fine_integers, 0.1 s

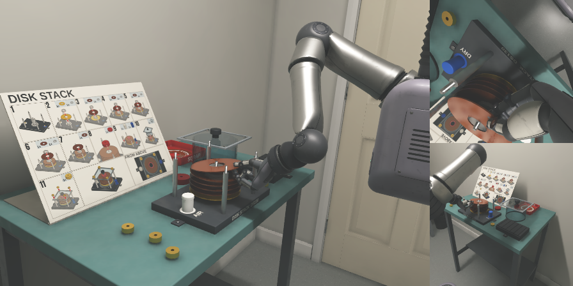R 414 33 107, 99 -10 1, 1 4 -100, 0, tips 12 33 104, 20 42 105, 4 43 105, -8 36 47. Base. Camera 33 727 388, 52 -81 -27, -83 -55 5
41385,3290,10657,-11193,12961,-12527,0,1243,3285,10430,2004,4171,10521,430,4268,10468,-842,3573,4698,0,0,0

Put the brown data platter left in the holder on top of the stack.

41420,3348,10563,-12411,14117,-11791,29,1531,5255,9549,1721,3239,10055,422,3499,10063,-840,3577,4690,-7,0,0
